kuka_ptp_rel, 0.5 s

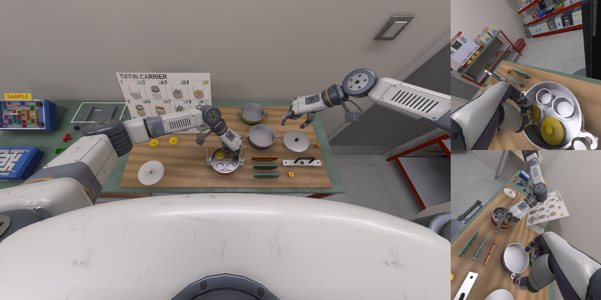R joints 80 70 -95 105 114 -52 -57, 473 -268 235, 0 1 -100, 20 98 0, 38, tips 15 10 124, 15 84 126, 6 43 74, -10 40 66, -21 39 60. L joints 56 22 -86 85 94 -60 -67, 422 -25 81, 0 0 -100, 49 87 0, 5, tips 15 -35 125, 24 -54 126, 7 -56 125, -10 -42 57, -22 -41 52. Torso joints 877. Base. Head 0 63. Camera 113 0 718, 45 0 -89, 0 -100 0

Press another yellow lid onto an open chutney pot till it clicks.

R: PTP_REL {A1 -0.12, A2 -0.38, A3 0.02, A4 -0.70, A5 0.30, A6 -0.14, A7 -0.38}
R: GRIP(38.2)
L: PTP_REL {A1 -1.14, A2 -1.86, A3 -1.20, A4 -4.19, A5 -0.18, A6 0.84, A7 -2.17}
L: GRIP(0.0)
